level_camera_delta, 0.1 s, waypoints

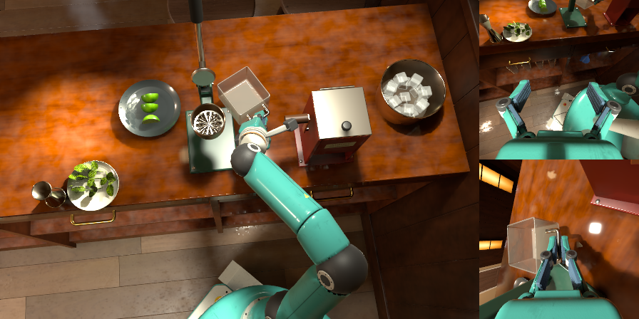R 72 1055 415, 17 71 68, 47 55 -69, 6. L -226 960 -94, 17 58 79, 98 -7 -17, 96. Camera 2132, 2 96 28, 100 -2 0

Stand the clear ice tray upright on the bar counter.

R498504556502499500494 L500500500500500500500
